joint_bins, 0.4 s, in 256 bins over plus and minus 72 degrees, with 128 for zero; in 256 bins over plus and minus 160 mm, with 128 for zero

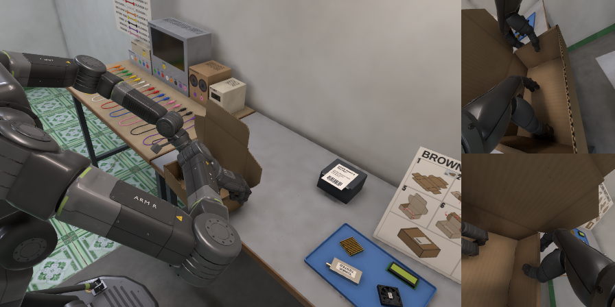R joints 48 45 -73 108 21 -85 87, 465 -229 862, -1 -6 -100, 90 -43 2, 44, tips 29 18 124, 21 76 125, 6 78 125, -10 41 61, -22 40 56. L joints 70 14 -104 73 82 -30 -11, 469 -60 815, 1 -2 -100, -33 94 -2, 91, tips 16 8 124, 24 -97 126, 6 -99 124, -10 -40 65, -21 -40 58. Torso joints 364. Base. Camera -13 -678 1555, 57 55 -61, 72 -69 6

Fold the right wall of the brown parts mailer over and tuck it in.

123 121 134 125 126 113 148 50 129 138 126 127 123 127 128 123 127 128 128 126 129 129 126 128 128 128 128 128 128 128 202 128 128 128 128 128 128 128 128 128 128 128 128 128 128 128 128 128 128 128
